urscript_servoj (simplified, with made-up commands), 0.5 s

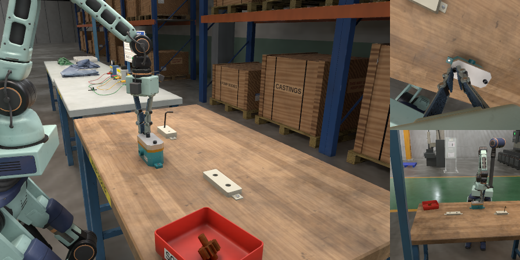R joints 0 11 5 120 -2 50 -47, 415 29 100, -1 -1 -100, 80 -60 -1, 12. Torso joints 324. Base. Camera 373 -1008 431, 20 93 -31, 98 -21 0
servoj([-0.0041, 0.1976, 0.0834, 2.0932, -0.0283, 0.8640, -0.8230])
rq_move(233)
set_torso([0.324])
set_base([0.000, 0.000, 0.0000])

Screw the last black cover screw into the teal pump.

servoj([-0.1335, 0.1963, -0.0589, 2.0950, 0.0133, 0.8506, 0.3054])
rq_move(241)
